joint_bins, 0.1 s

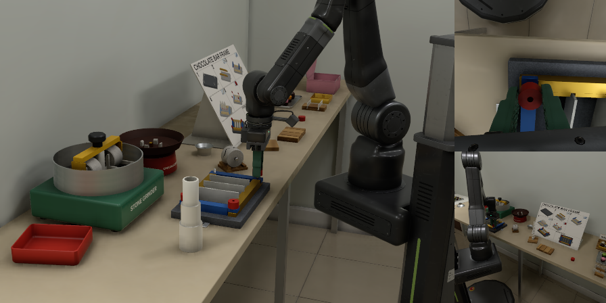R joints -76 25 116 0 39 -145, 204 303 63, 0 0 -100, -65 76 0, 25. Torso joints 408. Base. Camera -958 1314 639, 75 -58 -32, -61 -79 1

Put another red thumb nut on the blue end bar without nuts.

128 129 128 128 127 106 3 128 128 128 128
